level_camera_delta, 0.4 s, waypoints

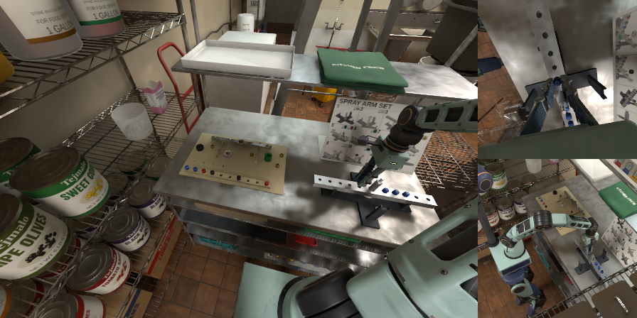R 476 558 391, 0 100 1, 24 0 97, 18. Base. Camera 678, 0 75 66, 100 0 0

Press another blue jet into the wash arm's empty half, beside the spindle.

R509515497500500500482
